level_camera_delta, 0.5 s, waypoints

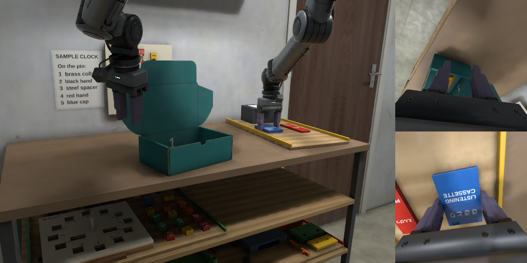R 302 285 1314, 0 100 0, -93 0 -37, 69. L -168 148 774, -2 97 25, -82 -16 55, 40. Base. Camera 314, 0 23 97, 100 -1 0

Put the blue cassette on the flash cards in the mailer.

R480424466501463500494 L500500500 B500500500
